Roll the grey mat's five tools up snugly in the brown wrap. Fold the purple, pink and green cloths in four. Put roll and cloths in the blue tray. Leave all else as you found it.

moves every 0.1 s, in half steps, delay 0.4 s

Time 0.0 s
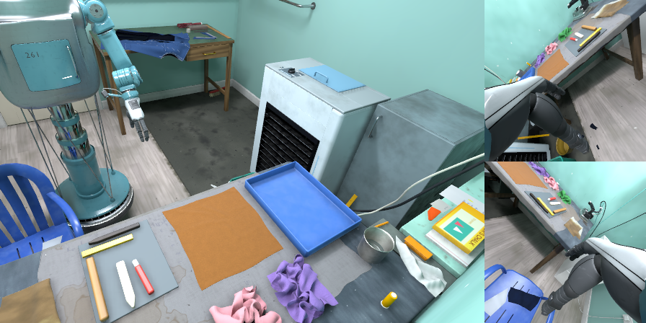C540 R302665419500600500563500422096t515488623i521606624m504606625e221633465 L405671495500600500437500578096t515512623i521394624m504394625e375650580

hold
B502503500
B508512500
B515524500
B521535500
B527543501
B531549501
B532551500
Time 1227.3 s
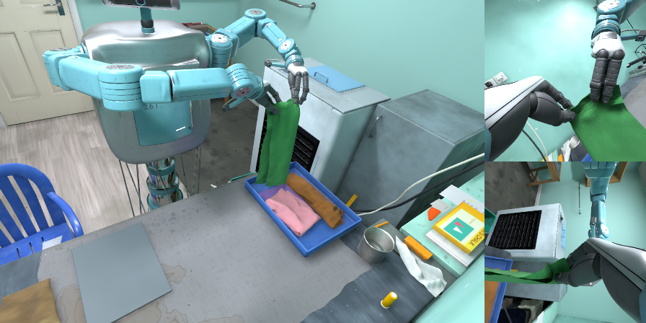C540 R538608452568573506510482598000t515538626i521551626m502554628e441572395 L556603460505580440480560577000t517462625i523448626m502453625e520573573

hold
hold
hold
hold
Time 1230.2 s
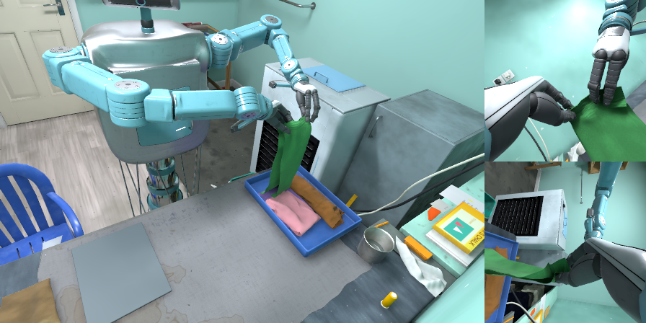C540 R548617438572570499518483597000t515538626i521551626m502554628e443582395 L565611446515573434475568569000t517462625i523448626m502453625e535576563

R510504478498506495500 L512502484499498497500
R509504480497506496500 L512502486
R505502487499504497500 L509500492
L504500497
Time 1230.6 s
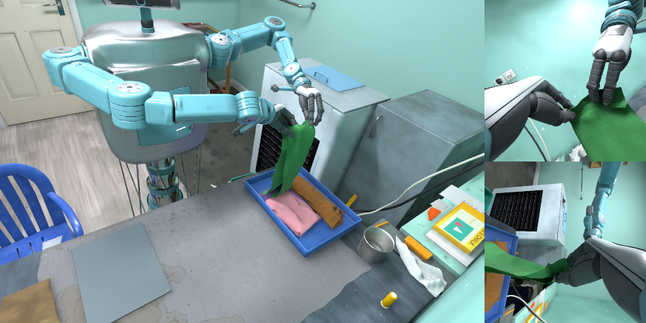C540 R550618434573568496521482596000t515538626i521551626m502554628e443583396 L568612443517572433474569568000t517462625i523448626m502453625e539577560

hold
R498500495
hold
hold
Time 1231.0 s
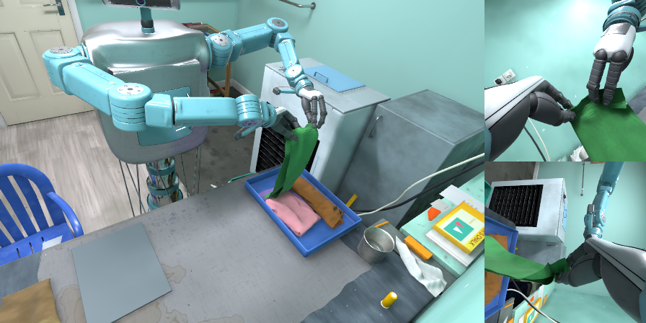C540 R552618431575566494524483596000t515538626i521551626m502554628e443584396 L569613440518572433475569568000t517462625i523448626m502453625e542577557

hold
hold
hold
hold
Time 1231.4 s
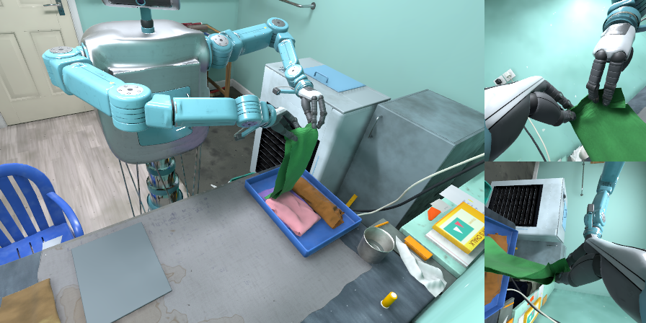C540 R552619431575566494524483596000t515538626i521551626m502554628e443585396 L569613440518572433475569568000t517462625i523448626m502453625e542577557

R501500494500502500500 L506498494
R503500490499504497500 L510498487
R506502490499504497500 L512500484498500499500
R505502487499504497500 L511500485
R506502490499504497500 L511498485
R504502489499504497500 L511498485
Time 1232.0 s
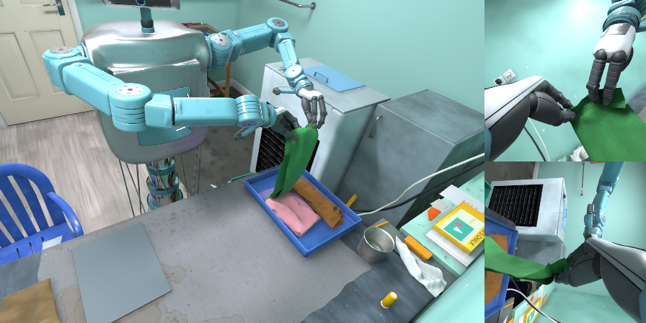C540 R552618431575566493524482596000t515538626i521551626m502554628e443585396 L569613440518572433475569568000t517462625i523448626m502453625e542577556

R506502490499504497500 L512500484498502499500
R506502490499504497500 L512500484
R505502491499504497500 L512498486m502506497
R503502490499504497500 L510498487
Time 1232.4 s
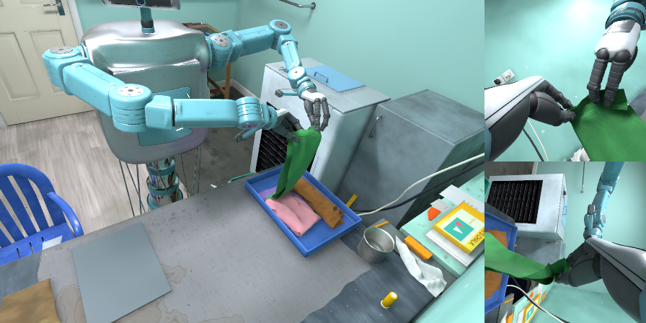C540 R554619429576564491526482595000t515538626i521551626m502554628e443585396 L571613436518571432475570567000t517462625i523448626m502453625e545578554

L506498490
R500500496
L503500499m501507496
hold
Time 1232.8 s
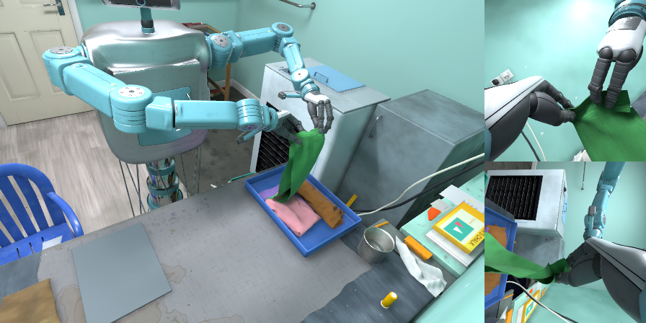C540 R555619427577563489528482594000t515538626i521551626m502554628e443586396 L573613433517571432476570567000t517461625i523448626m503455624e547580551

hold
hold
hold
hold
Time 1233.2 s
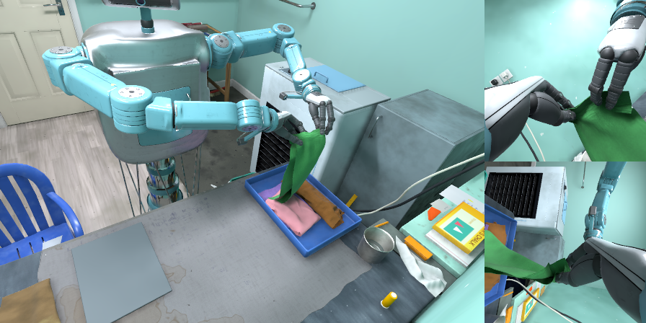C540 R556619427578562488529482594000t515538626i521551626m502554628e443586396 L574612432517571432476570567000t517461625i523448626m503455625e548580550

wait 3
R501506494498504499500 L504504497
R503514490497506496500 L507510492
R505518487497508494500 L509516489
R506520485497508494500 L510518487
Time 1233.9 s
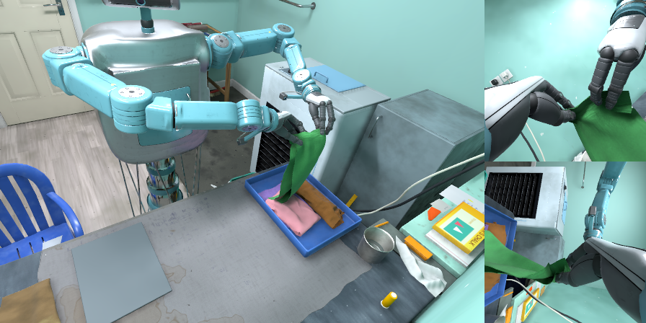C540 R556619427578562488529482594000t515538626i521551626m502554628e443586396 L574613432517571432476570567000t517461625i523448626m503455624e548580550

R506520485497508494500 L510518487
R508520486497508494500 L510518487
R508520486496510495500 L511518488
R506522485496510495500 L511520488
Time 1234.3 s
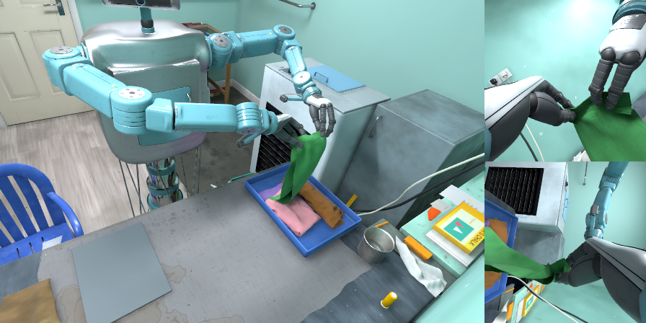C540 R556621425579560484531483593000t515538626i521551626m502554628e443587396 L575615430517571432476570567000t517461625i523448626m503455624e549581548

R507522483497510494500 L510520490
R507524483497510494500 L510520487
R509522484496510495500 L511520488
R509522484496510495500 L510522490
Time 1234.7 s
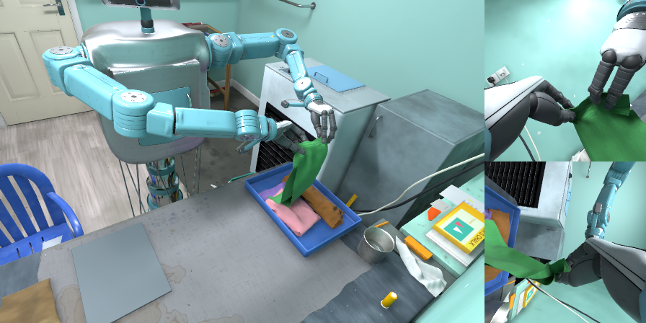C540 R558625422580556478536484592000t515538626i521551626m502554628e443589397 L576618428517571432476570567000t517461625i523448626m503455624e551584545

R507524483496510495500 L510522490500498500500
R507524483496510495500 L509522489
R507522483497510496500 L510520490
R506518485497508496500 L509518492498498499500
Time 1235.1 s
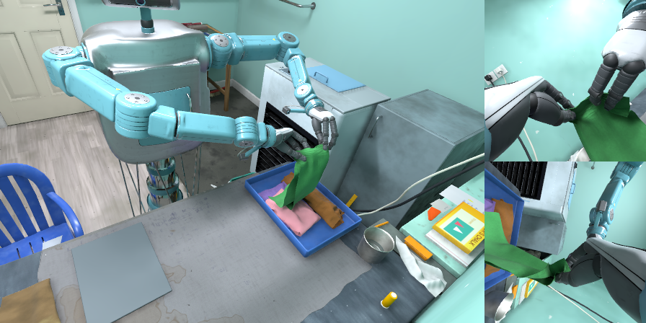C540 R560630419580552472541485590000t515538626i521551626m502554628e444591398 L578623425517571432476570567000t517461625i523448626m503455624e552586542

R503510490
L504504500501498498500
R498500495500502500500 L503500502
hold
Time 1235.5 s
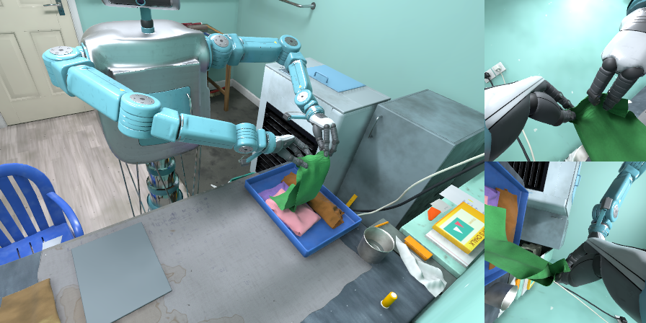C540 R562634417580549466546486587000t515538626i521551626m502554628e445592400 L579627423517571432476570567000t517461625i523448626m503455624e554589539

hold
hold
hold
hold
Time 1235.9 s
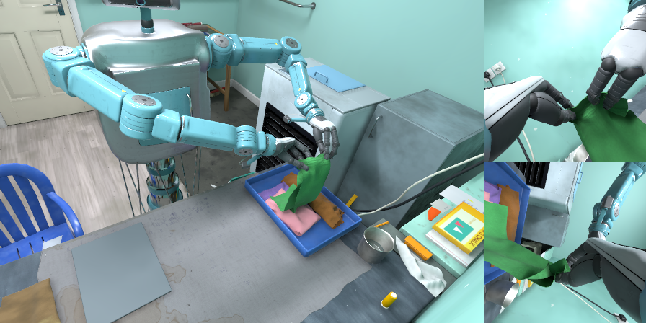C540 R562635416580548464547486587000t515538626i521551626m502555628e446593401 L580629422518571432475571567000t517461625i523448626m503455624e554589538

L503498502
R498498495e503486495 L503496502e498506503
Re504482493 Le499512506
Re504482493 Le499518506
R500496496e504482493 Le498518508
Re504484493 Le498522508
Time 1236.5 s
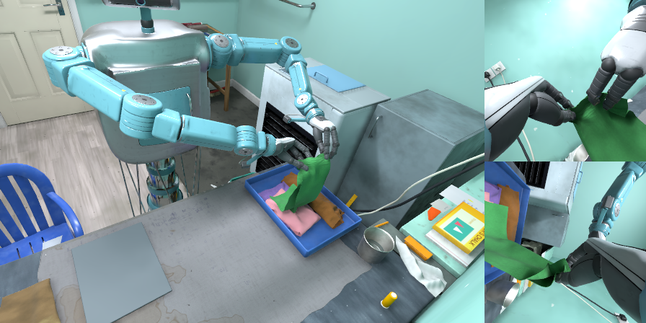C540 R562635416580548464548486587000t515538626i521551626m502555628e446593401 L580629422518571432475570567000t517461625i523448626m503455624e554589538

Re504484493 Le498524508
Re503486495 Le498526508
Re503488495 Le496528507
Re500490496 Le496528507
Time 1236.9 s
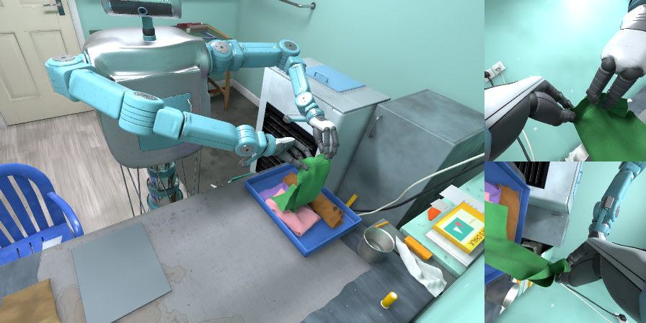C540 R562635416580548464548486587000t515538626i521551626m502555628e447590399 L580629422518571432475570567000t517461625i523448626m503455624e554593539

Re499492497 Le497526505
Re499492497 Le495522504
R497498496e499494497 Le496518503
R497500496e498496499 Le496516503
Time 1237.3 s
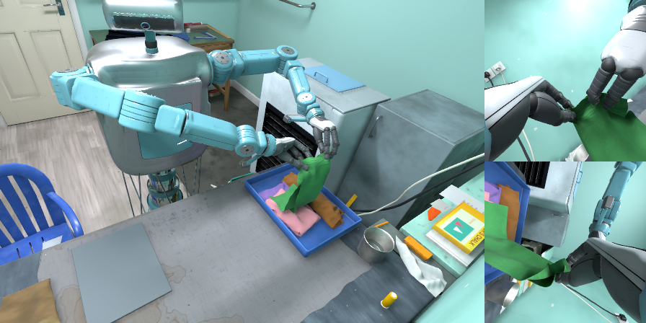C540 R563635416580548464548486587000t515538626i521551626m502555628e448589398 L580629422518571432475570567000t517461625i523448626m503455624e553598541

Re498498499 L504500500e497512501
R498500495e498498499 Le497510501
Re498498499
hold
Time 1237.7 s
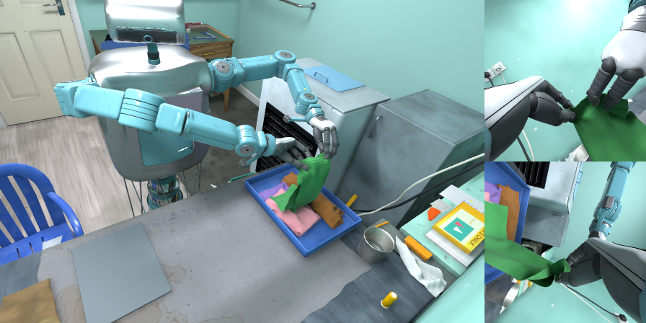C540 R562635416580548464548486587000t515538626i521551626m502555628e448588398 L580628422518571432475570567000t517461625i523448626m503455624e553603541

hold
hold
hold
hold
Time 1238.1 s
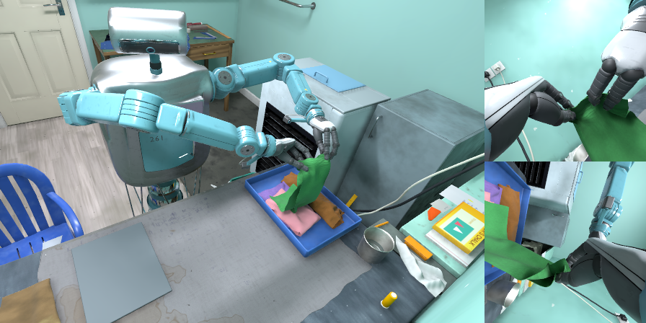C540 R563636416580548464548486587000t515538626i521551626m502555628e448589398 L580629422518571432475570567000t517461625i523448626m503455624e553606541

hold
hold
hold
hold
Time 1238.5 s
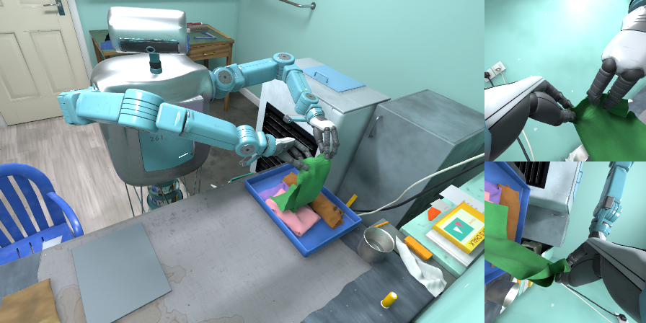C540 R563635416580548464548486587000t515538626i521551626m502555628e448588398 L580628422518571432475571566000t517461625i523448626m503455624e553605541

hold
R502508488 L507508495500498500500
R507516479 L511518488
R510520474 L514522483500498500500
R510520474500504500500 L514522483
R509520475 L513522485500496500500
R509520475 L513522485
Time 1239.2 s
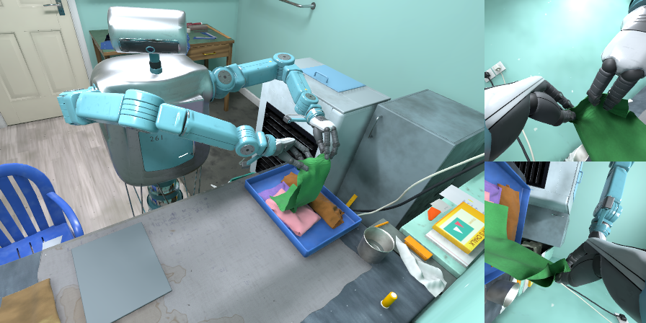C540 R563636415580548464548486587000t515538626i521551626m502555628e448590397 L580629421519571432475571566000t517461625i523448626m503455624e553606541

R510522474 L513522485
R509522475500504500500 L513522485
R508520477 L513522489
R507520479498504499500 L512522491
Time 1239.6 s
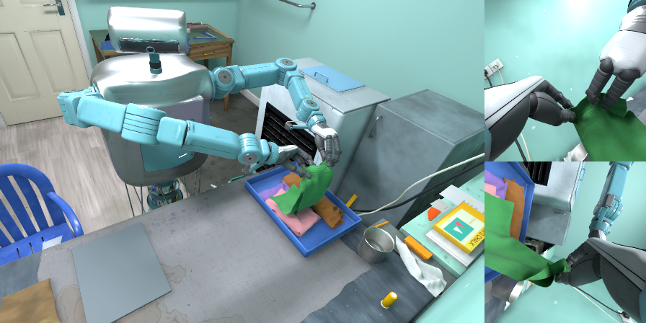C540 R565640411579548463548486586000t515538626i521551626m502555628e449597395 L582633418519571432474571566000t517461625i523448626m503455624e555610537

R507520479 L510522490
R507520479498504499500 L511522488
R507522479498504499500 L512520491
R507520479498504499500 L512520491
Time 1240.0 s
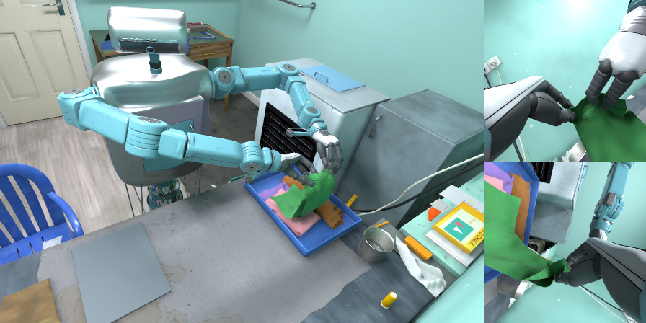C540 R567644408579548462549486586000t515538626i521551626m502555628e450605394 L584637415519571432474571566000t517461625i523448626m503455624e557614534

R507520479498504499500 L512522491
R505520480498506499500 L509522492
R502514485 L507514495
L506506501
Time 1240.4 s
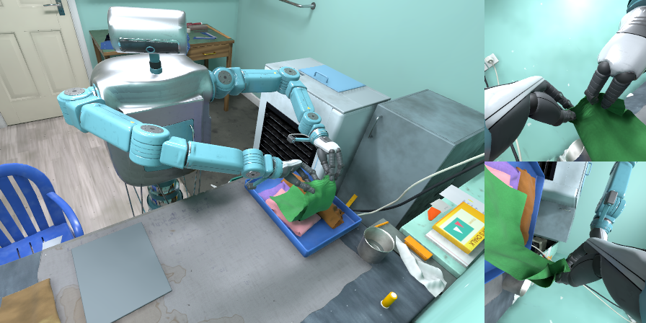C540 R569649404579548461551487585000t514538626i521551626m502555628e451611395 L585642412519571432474571566000t517461625i523448626m503455624e558617531

L505500503
hold
R500500491
hold
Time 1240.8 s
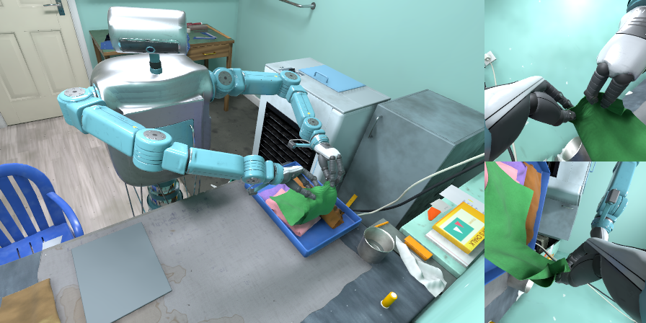C540 R570652402578547459552488585000t514538626i521551626m502555628e451616396 L586646410519571432474571566000t517461625i523448626m503455624e559620529

hold
hold
hold
R498510495498500499500 L504510505
